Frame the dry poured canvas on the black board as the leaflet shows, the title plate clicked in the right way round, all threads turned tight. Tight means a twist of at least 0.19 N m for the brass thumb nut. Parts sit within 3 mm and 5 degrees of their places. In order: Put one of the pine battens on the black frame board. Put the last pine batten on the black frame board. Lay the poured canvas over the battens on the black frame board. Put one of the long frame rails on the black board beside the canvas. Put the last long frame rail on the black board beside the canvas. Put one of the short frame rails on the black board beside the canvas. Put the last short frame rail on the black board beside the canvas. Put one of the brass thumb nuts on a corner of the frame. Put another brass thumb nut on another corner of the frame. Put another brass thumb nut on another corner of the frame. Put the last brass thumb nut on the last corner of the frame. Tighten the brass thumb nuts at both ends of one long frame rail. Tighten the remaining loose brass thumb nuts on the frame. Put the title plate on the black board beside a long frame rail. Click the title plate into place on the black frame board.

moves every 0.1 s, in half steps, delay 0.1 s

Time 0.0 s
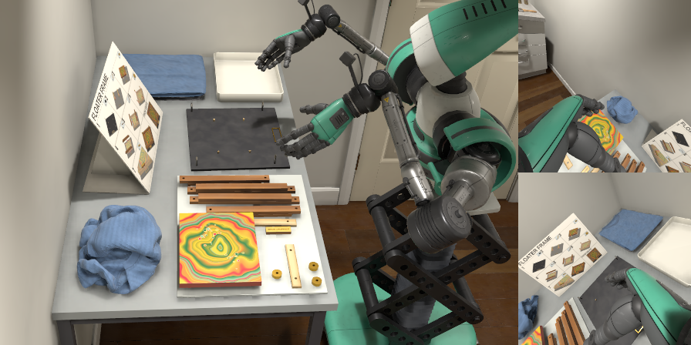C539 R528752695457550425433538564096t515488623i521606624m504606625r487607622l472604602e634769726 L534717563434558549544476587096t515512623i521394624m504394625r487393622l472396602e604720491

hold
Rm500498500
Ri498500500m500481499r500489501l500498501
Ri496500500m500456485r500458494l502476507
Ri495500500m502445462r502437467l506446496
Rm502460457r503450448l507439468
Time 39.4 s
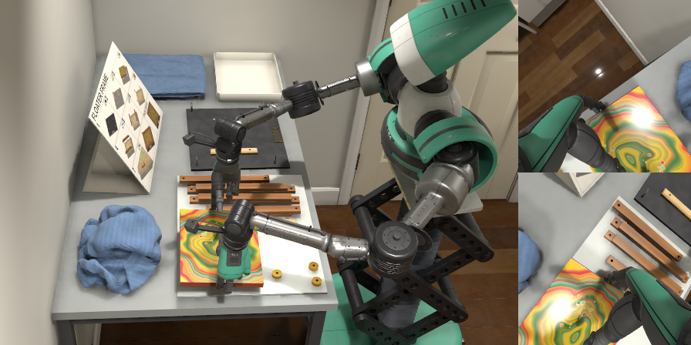C539 R493794576501573432492568573096t515488623i524605624m506606625r490540566l478539559e548757655 L498797529489571570495430571096t515512623i524397625m506394626r490460567l479461559e586744496

R503510492495498497500 L499508508502500498500
R501510494 L497510510
R501510494495500497500 L497508510504502497500
R501510492i499497501 L499508510
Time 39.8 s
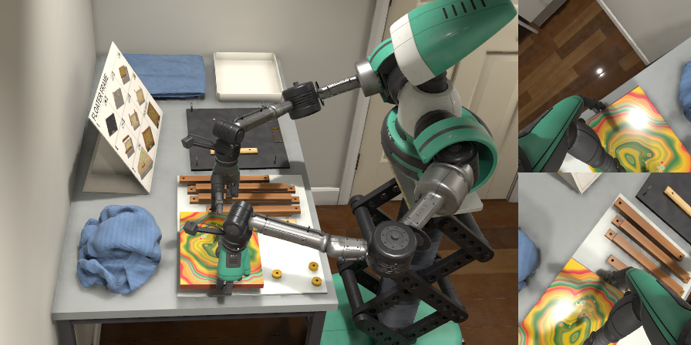C539 R493796576503573431493569572096t515488623i524605624m506606625r490540566l478539559e548757655 L498798528489571569494430571096t515512623i523397625m506394625r490460567l479461559e586744496

R503510492 L499508508502502498500
R503508492496498499500 L499510508
R501508494495498497500 L497510510
R501508494 L497510510504500497500
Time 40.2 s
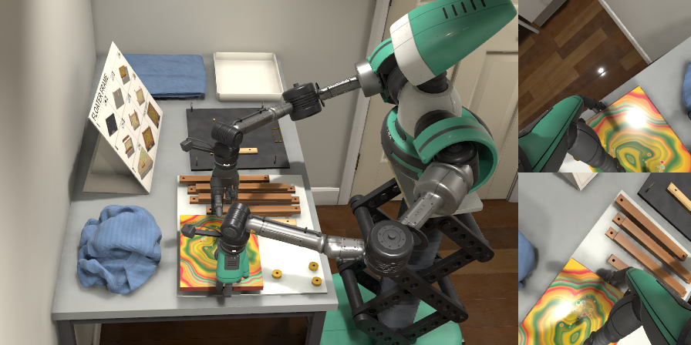C539 R493799576504572431494569572096t515488623i523606624m506606625r490540566l478539559e549758654 L498800528491572569493430571096t515512623i523397625m506394625r490460567l479461559e584745497

R501510492496500499500 L499508510
R501510492497500496500i500497501m500491501 L499508510502502498500
R503506492 L499506510
hold
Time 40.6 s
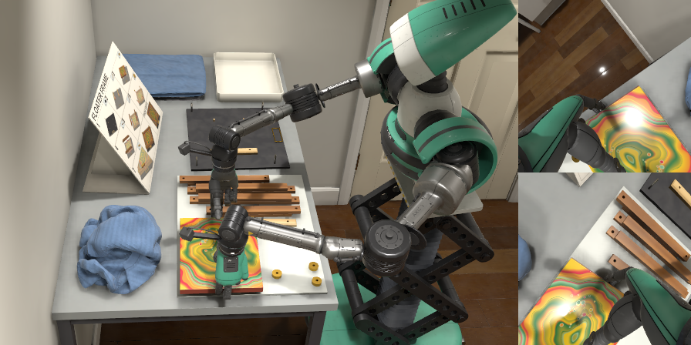C539 R493801576506572431496569572096t515488623i523606624m506606625r490540566l478539559e549758653 L498802529492572569491431572096t515512623i523397625m506394625r490460567l479461559e583746498

Rm500491501
hold
L499502508
hold
Lm500501500
hold
R501498494
R502498498m500492501 L501500506
R500500502 L502500500m499500500
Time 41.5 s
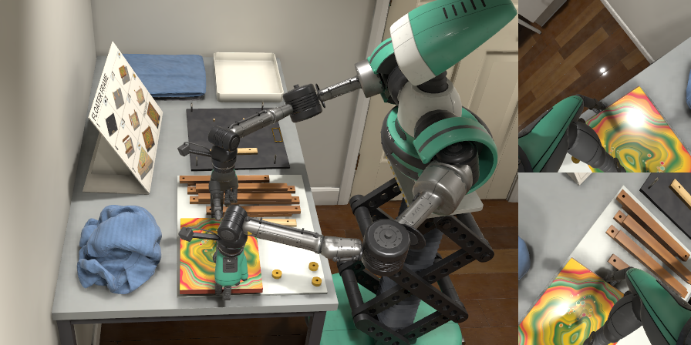C539 R493802577506572431496569572096t515488623i524605624m506606625r490540566l478539559e549758653 L498803528493572568491431572096t515512623i523397625m506394625r490460567l479461559e583746499

R499498508496500501500i500498500 L501500492
R500496514 L502500488m500499500
R500494516i500501500m500496501 L502496486
R500494516i500501500m500499500 L502492486i500502500
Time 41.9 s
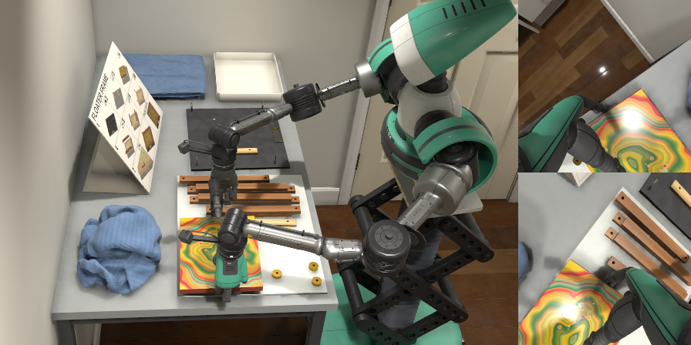C539 R493801578506571430496570571096t515488623i523603625m506601626r490540566l478539559e549759655 L498803527493572569492430571096t515512623i523405627m506394625r490460567l479461559e584746498

R499496510i500502500m500505500 L503494490i501492498
R499498504m500507499 L501498496i501488497
Li501489497
hold
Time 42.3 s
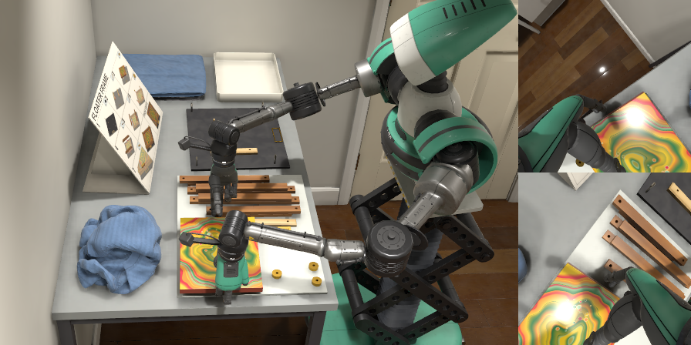C539 R493800581506571430496571571096t515488623i524605625m506603626r490540566l478539559e549760657 L498802525493571570492430571096t515512623i523400626m506394625r490460567l479461559e584745498

Li500497499
hold
hold
L500498500
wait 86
R502482500 L502482500
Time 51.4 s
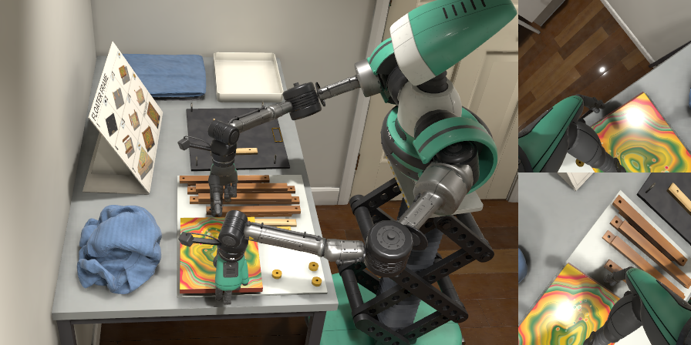C539 R493800581506571430496571571096t515488623i523604625m506606625r490540566l478539559e549760657 L498802525493571570492430571096t515512623i524394624m506394625r490460567l479461559e584745498

R502466500 L502464500
R500456500e490480503 L502452500
R500458500e489474508 L500454500
R500474502e493482505 L500472502
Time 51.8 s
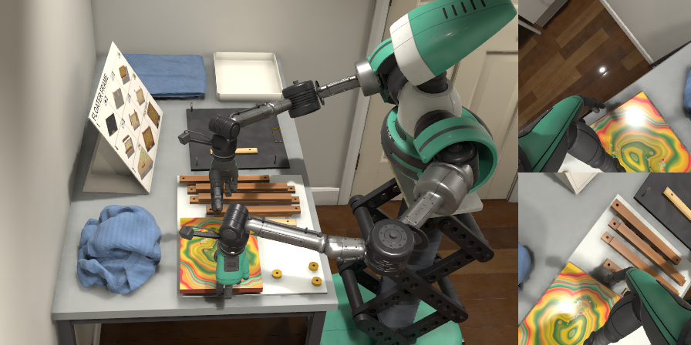C539 R493795581506571430496571571096t515488623i523604625m506606625r490540566l478539559e548757658 L498795525493571570492430571096t515512623i524394624m506394625r490460567l479461559e584743497

R500490502e498492502
hold
hold
hold
